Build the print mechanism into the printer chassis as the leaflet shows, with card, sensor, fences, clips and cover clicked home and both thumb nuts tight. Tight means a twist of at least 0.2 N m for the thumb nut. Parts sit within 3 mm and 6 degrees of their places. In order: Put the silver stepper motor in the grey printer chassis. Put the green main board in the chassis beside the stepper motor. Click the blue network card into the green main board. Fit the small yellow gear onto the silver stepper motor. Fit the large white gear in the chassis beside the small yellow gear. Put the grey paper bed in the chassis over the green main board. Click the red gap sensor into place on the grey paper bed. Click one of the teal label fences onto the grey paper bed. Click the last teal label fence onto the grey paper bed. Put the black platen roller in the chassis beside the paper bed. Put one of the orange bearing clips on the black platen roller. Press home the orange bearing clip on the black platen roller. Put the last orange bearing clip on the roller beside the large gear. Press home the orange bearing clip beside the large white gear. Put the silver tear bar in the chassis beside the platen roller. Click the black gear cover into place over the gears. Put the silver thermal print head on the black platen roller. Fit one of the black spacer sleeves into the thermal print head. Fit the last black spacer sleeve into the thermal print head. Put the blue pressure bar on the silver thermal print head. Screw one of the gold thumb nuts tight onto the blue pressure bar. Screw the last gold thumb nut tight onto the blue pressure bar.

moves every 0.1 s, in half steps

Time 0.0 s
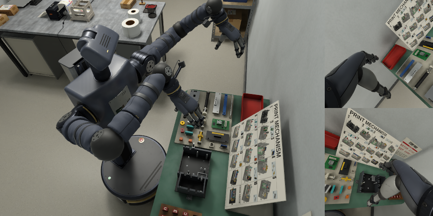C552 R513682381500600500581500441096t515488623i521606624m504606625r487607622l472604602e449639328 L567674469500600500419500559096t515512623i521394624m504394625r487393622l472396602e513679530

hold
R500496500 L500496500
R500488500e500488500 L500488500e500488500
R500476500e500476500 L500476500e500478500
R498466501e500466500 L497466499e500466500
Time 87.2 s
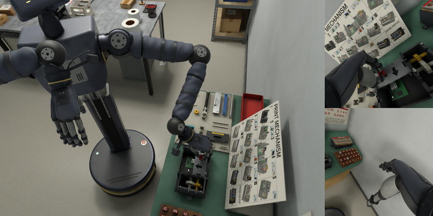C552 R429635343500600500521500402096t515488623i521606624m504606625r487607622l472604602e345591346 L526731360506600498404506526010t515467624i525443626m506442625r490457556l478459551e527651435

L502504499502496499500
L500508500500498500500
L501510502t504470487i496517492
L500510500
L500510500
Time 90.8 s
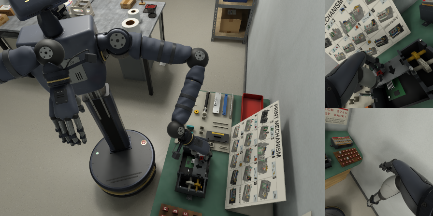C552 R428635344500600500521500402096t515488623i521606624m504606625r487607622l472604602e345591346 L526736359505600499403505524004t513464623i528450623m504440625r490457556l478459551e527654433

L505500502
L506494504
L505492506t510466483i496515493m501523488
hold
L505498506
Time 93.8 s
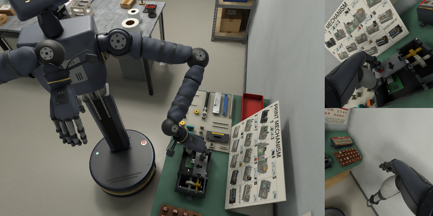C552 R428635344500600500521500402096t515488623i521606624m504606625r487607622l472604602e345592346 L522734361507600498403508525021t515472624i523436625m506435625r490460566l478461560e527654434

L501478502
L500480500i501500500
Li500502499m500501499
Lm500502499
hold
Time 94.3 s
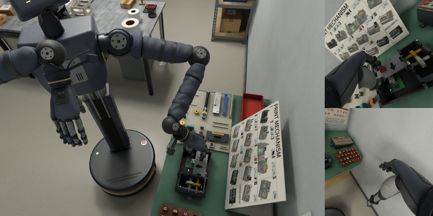C552 R428635344500600500521500402096t515488623i521606624m504606625r487607622l472604602e345591346 L521731361505600499403505525023t515472624i524434626m507434626r490460566l478461560e527652435

L502500499
hold
hold
L501500502
hold
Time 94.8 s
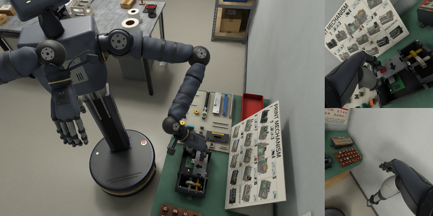C552 R429635343500600500521500402096t515488623i521606624m504606625r487607622l472604602e345591346 L522731361505600499403505525022t515472624i524434626m507435626r490460566l478461560e527652435

hold
L500500500
hold
L498488501
L499470503500502500500
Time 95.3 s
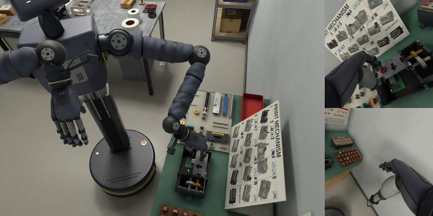C552 R429635343500600500521500402096t515488623i521606624m504606625r487607622l472604602e345591346 L522730361505600499403505525022t515472624i524434626m507435626r490460566l478461560e527652435

L500454515500514500500
L498444534500532500500
L497450556499552498500
L496470579497572499500
L494494590498582501500
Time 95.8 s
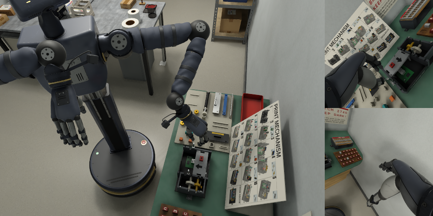C552 R429635343500600500521500402096t515488623i521606624m504606625r487607622l472604602e345591346 L521718375505600496424507565022t515472624i524434626m507435626r490460566l478461560e528635455

L493512593498586501500e468402604
L493528593498588501500e464428582
L495540592498588501500e467462568
L494550590501580502500
L495556581501570502500
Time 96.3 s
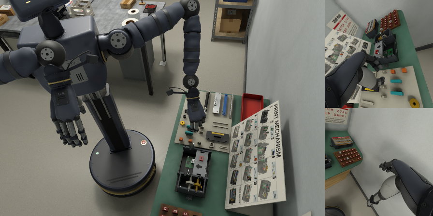C552 R429635343500600500521500402096t515488623i521606624m504606625r487607622l472604602e345592346 L519727399501600492492508599022t515472624i524434626m507435626r490460566l478461560e520620477

L494558570501562502500e478558554
L496560554501550502500e489558529
L497558538501534502500e500550509
L499550518501518502500
L500538504500506500500
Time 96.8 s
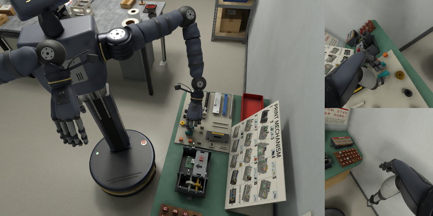C552 R429635344500600500521500402096t515488623i521606624m504606625r487607622l472604602e345591346 L518741409497600492525508596022t515472624i524434626m507435626r490460566l478461560e517634484

L501520502
L501506502
hold
hold
hold
L499500498
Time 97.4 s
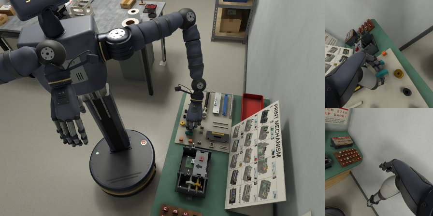C552 R429635343500600500521500402096t515488623i521606624m504606625r487607622l472604602e345591346 L518744410498600492525508596022t515472624i524434626m507435626r490460566l478461560e517636484

L497500499
L497500499
hold
hold
Lt500497501i500505500m500505500
L502502499m500506500
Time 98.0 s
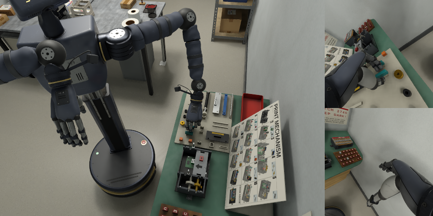C552 R429635343500600500521500402096t515488623i521606624m504606625r487607622l472604602e345591346 L518744409498600492525508596022t515472624i524434626m507435626r490460566l478461560e517636484

L502502499499502498500t500496501i500506500m500506500
Lt500494500i500506500m500506500
Lt500493500i500506500m500506500
Lt500493499i500506499m500506499
Lt500498499m499502499
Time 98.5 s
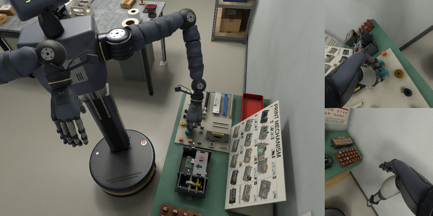C552 R429635343500600500521500402096t515488623i521606624m504606625r487607622l472604602e345591346 L518744409498600492526508596007t515466625i524443626m507444626r490460566l478461560e517637484

Lt501486495i499506497m499506496r500499499l500500499
L500500500t503475490i497510496m499511494r500500497l501500497
Lt505467485i497514494m499515492
L500494500r500500497
L500490500t504469486i497515494r500500497l501500498
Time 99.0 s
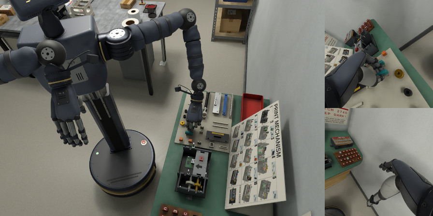C552 R429635343500600500521500402096t515488623i521606624m504606625r487607622l472604602e345591346 L519744409498600492526508596004t515464624i524445625m508445625r490460563l479461557e517636484

L500484500i496514494l501500498
L499478498r500500497l500500498
L501468488r500500497l500500498
L506458473
L511452451r500499498l500499498
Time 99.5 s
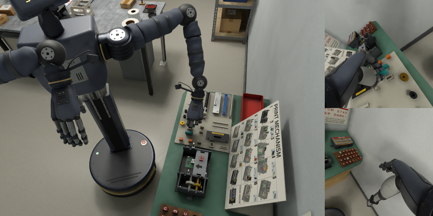C552 R429635344500600500521500402096t515488623i521606624m504606625r487607622l472604602e345591346 L519736406498600492526508596004t515464624i524445625m509445625r490460559l479461554e518630483

L516450429
L522454411
L522460402501498502500m496515492r499499498l500499499
L522470398e525510438
L523480400
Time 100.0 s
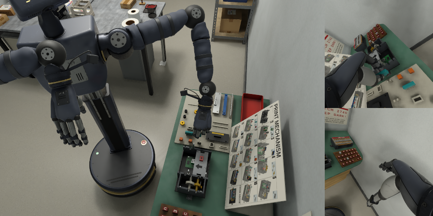C552 R429635343500600500521500402096t515488623i521606624m504606625r487607622l472604602e345591346 L524725386497600493526508596004t515464624i524445625m509445625r490459557l478459552e525626467

L521498414t505469485r500498499l500499499
L515518436500498500500
L509528461
L502530484
L499520498499500498500
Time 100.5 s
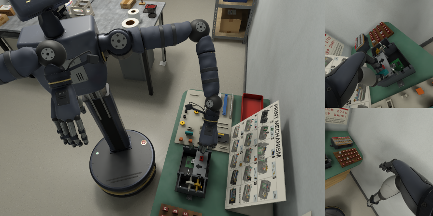C552 R429635343500600500521500402096t515488623i521606624m504606625r487607622l472604602e345591346 L528730368497600493525508597004t515464624i524445625m509445625r490457556l478458551e528635456

hold
Lm496516491
hold
hold
Lm504512494
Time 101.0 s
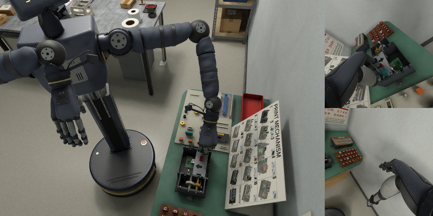C552 R429635343500600500521500402096t515488623i521606624m504606625r487607622l472604602e345591346 L528730368498600493525508597003t517464624i523444626m501447624r490457556l478458551e528635455

Lt503469486i497516493m504510496
L501498502
Lt501470486m500513493
hold
hold
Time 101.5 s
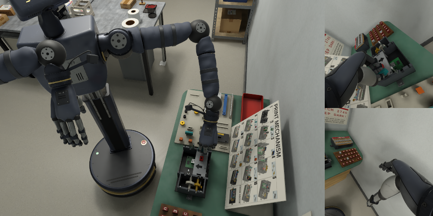C552 R429635343500600500521500402096t515488623i521606624m504606625r487607622l472604602e345591346 L529730368498600493525508596003t517463624i523443626m503446625r490457556l478458551e528635456

L500500500499506498500
L502502499498516496500
L504504498501518497500t500471486i497517493m503513493
L502508499
L500510500500502500500
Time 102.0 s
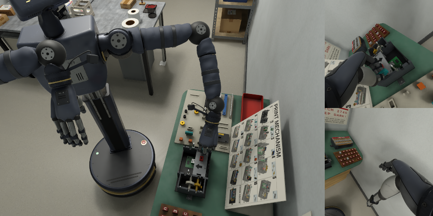C552 R429635343500600500521500402096t515488623i521606624m504606625r487607622l472604602e345591346 L529731368499600493534507594004t516463624i524444626m505445625r490457556l478458551e528636454

L501512502
L500512500
L498512501
L500508500
L500504500
